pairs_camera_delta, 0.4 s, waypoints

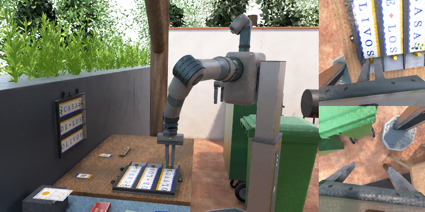R 479 -38 2079, -2 98 18, -56 14 -82, 128. L 54 304 1313, -1 98 18, -99 -4 14, 14. Base. Camera 1367, 1 -98 -18

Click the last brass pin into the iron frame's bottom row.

R: position x=-1 y=+0 z=+0 | L: position x=+0 y=+14 z=+2 rotation rx=+0.0 ry=+0.0 rz=-0.1 grip=-14 | base forward=+0 left=+0 turn_left=+0.0
